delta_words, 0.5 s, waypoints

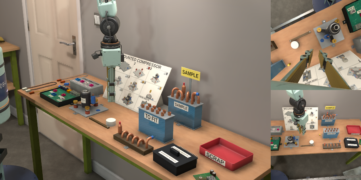R -117 661 1673, -1 100 1, -16 -1 99, 29. Base. Camera 1458, 0 35 94, 100 0 0

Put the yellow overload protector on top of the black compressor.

R right 106 down 16 near 102 tipnear 1 cw 34 tipright 1 open 1 B500500500
